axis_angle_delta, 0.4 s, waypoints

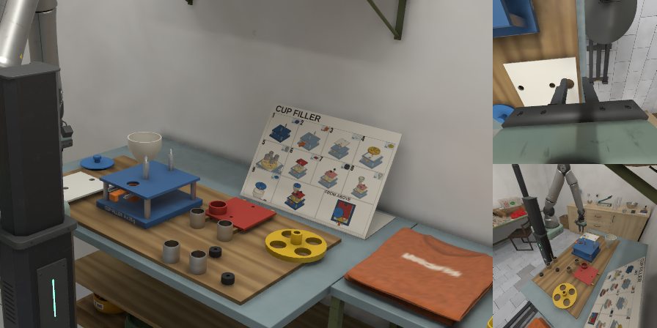R 216 -278 905, 0 0 -100, -1 100 0, 29. Base. Camera -1222 688 1590, 58 -73 -35, -77 -64 5

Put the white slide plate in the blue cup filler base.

position: 0.0 0.0 0.0; rotation: 0.78 0.26 0.57 0.1
base: 4.2 0.0 0.0
